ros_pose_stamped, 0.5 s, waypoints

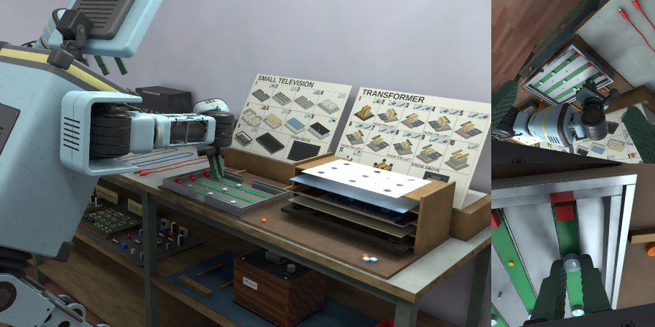R 595 -57 837, 4 -28 -96, 99 13 0, 16. L 368 191 1174, 17 -45 -88, 86 50 -9, 110. Base. Camera -547 -1266 1353, 70 66 -28, 69 -72 3
right_pose: {position: {x: 0.5953, y: -0.0571, z: 0.8371}, orientation: {x: 0.654, y: 0.743, z: -0.093, w: 0.106}}
right_gripper: {position: 0.0158}
left_pose: {position: {x: 0.3677, y: 0.1906, z: 1.1737}, orientation: {x: 0.476, y: 0.844, z: -0.159, w: 0.189}}
left_gripper: {position: 0.1100}
base: {forward: 0.0000, left: 0.0000, turn_left: 0.000}

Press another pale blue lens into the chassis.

right_pose: {position: {x: 0.5955, y: -0.0573, z: 0.8178}, orientation: {x: 0.654, y: 0.743, z: -0.092, w: 0.106}}
right_gripper: {position: 0.0088}
left_pose: {position: {x: 0.3677, y: 0.1905, z: 1.1737}, orientation: {x: 0.476, y: 0.844, z: -0.159, w: 0.189}}
base: {forward: 0.0000, left: -0.0001, turn_left: 0.000}
